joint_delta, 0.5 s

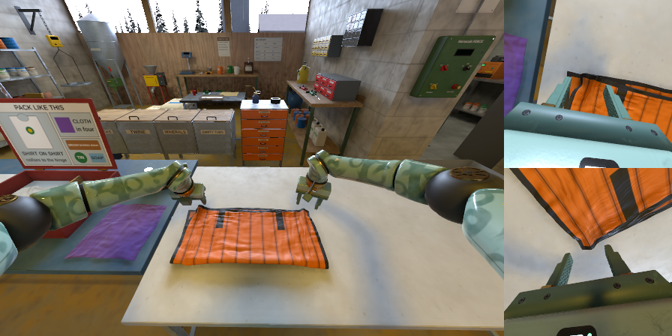R joints 95 26 -111 62 -108 75 -144, 626 -222 82, 14 -1 -99, 34 94 4, 60. L joints 85 35 -95 78 -136 72 31, 634 226 86, 39 0 -92, 0 -100 0, 60. Torso joints 329. Base. Head 0 35. Camera 159 0 582, 82 0 -57, 0 -100 0

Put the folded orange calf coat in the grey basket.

R531525515554509562702500 L536498498534505552502500 B500500500 E500501
